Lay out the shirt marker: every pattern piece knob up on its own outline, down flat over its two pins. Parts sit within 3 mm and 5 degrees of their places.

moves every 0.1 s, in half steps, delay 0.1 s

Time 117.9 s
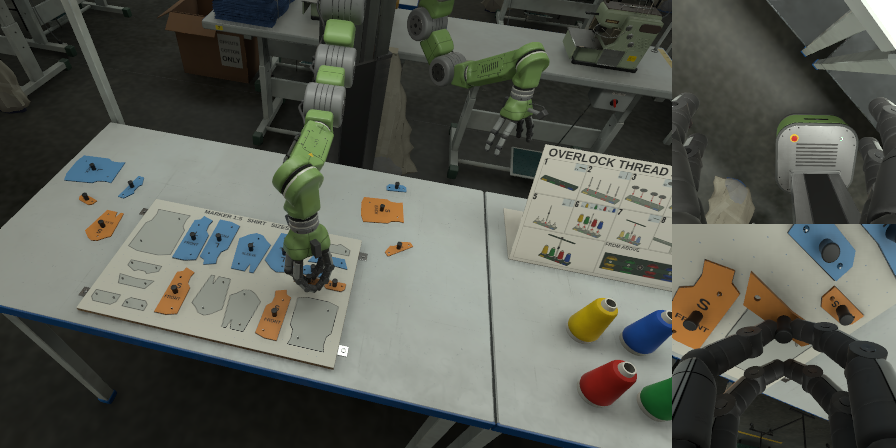C549 R497689372514596476585501553007t518489646i518512646m482505646r482494646e499635463 L643687506509598485417500445126t518574647i518426647m482426647r482574647e600663572

R499496502
hold
hold
hold
B497496500
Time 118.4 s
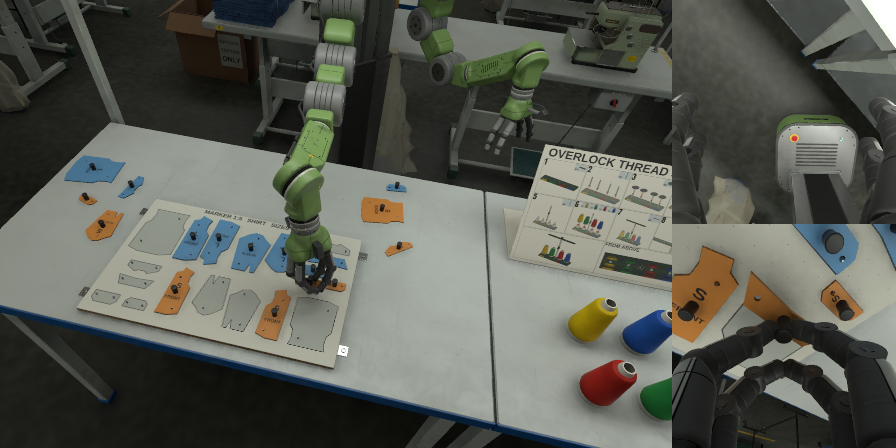C549 R498689371514596476584501555007t518489646i518512646m482505646r482494646e499634463 L643687506509598485417500445126t518574647i518426647m482426647r482574647e600663572

R501496503 B492489500
B486480500
B481473500
B476466500
B471460500
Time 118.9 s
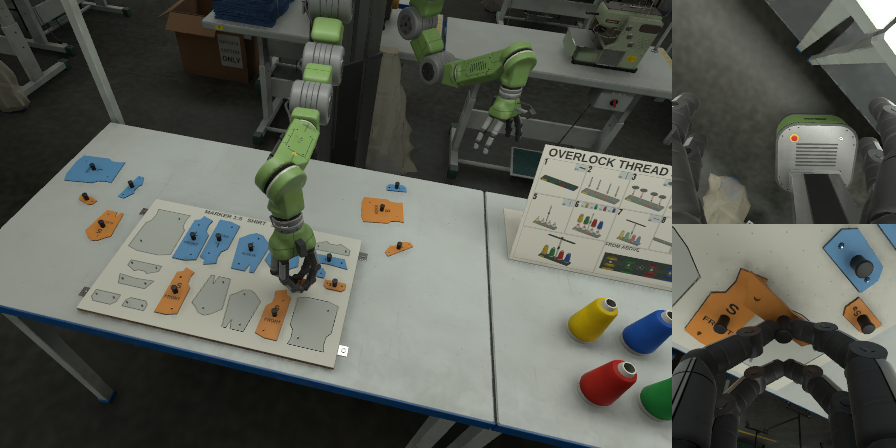C549 R484688371514596476584502555007t518489646i518512646m482505646r482494646e484634463 L629687507509598485417499445126t518574647i518426647m482426647r482574647e586663573

B468455500
B465450500
B463447499
B461446499
B461446500
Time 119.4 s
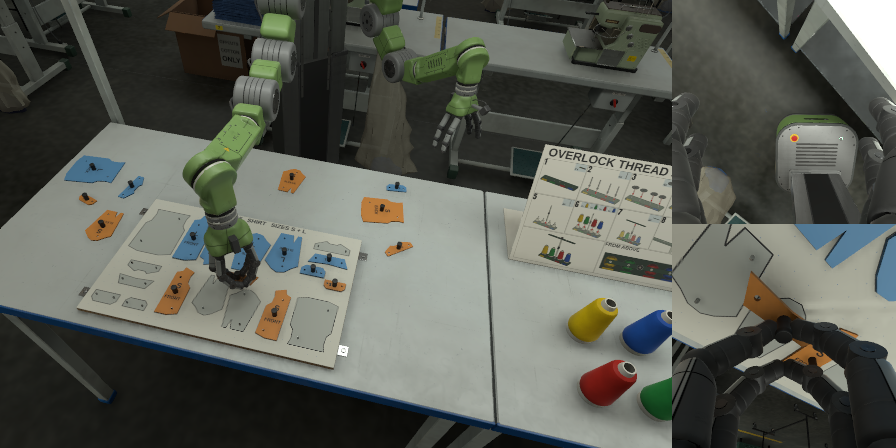C549 R449689372514596476584501554007t518489646i518512646m482505646r482494646e451634464 L595687508509598485416500445126t518574647i518426647m482426647r482574647e552663574

B461445500
B462446500
B464450500
B467454500
B470458500
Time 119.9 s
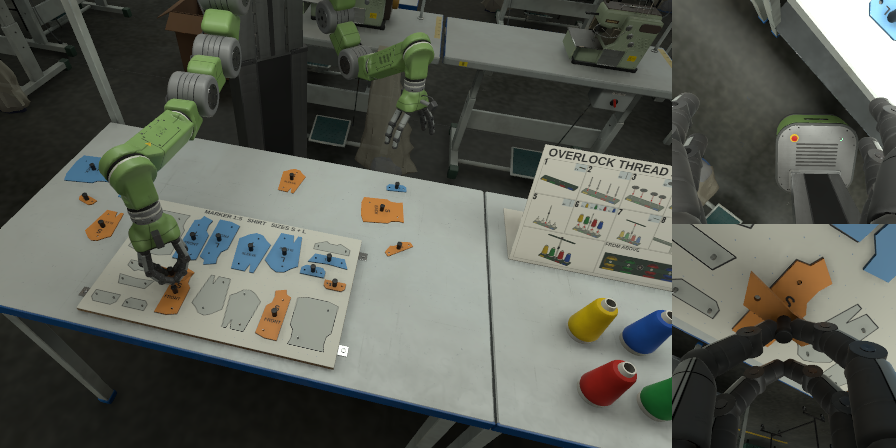C549 R414689373515596476584501554007t518489646i518512646m482505646r482494646e416634465 L560687509510598485416500445126t518574647i518426647m482426647r482574647e517663575

B474464500
B479471500
B485478499
B490486500
B495494500
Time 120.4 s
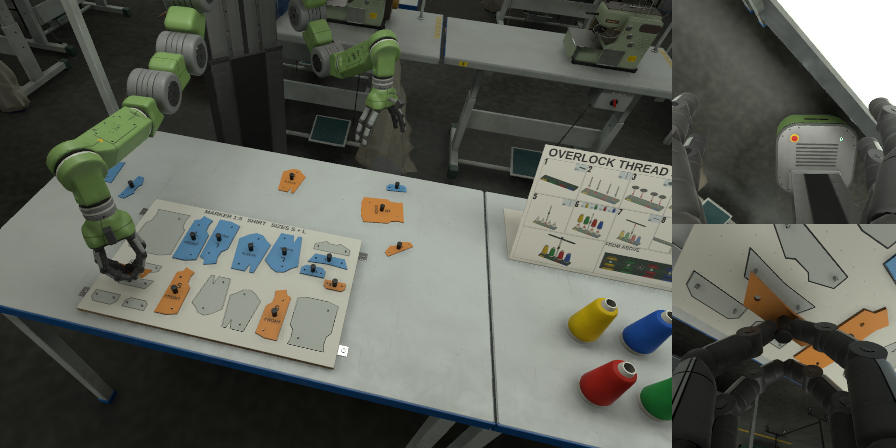C549 R396689374515596476584501554007t518489646i518512646m482505646r482494646e398634466 L541687509510598485416500445126t518574647i518426647m482426647r482574647e499663575

hold
hold
hold
hold
hold
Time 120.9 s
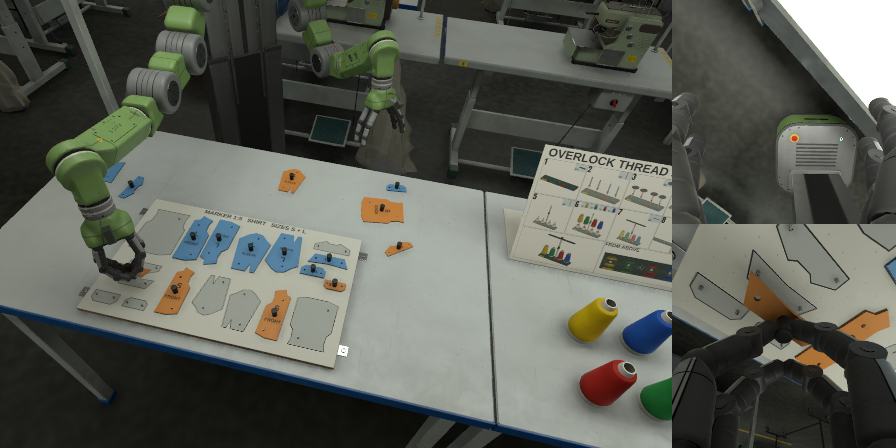C549 R396689374514596476584501554007t518489646i518512646m482505646r482494646e397634466 L542687509509598485416500445126t518574647i518426647m482426647r482574647e499663575

R496502503
R499506502
R499518502
R498528504498498499500
R496528503
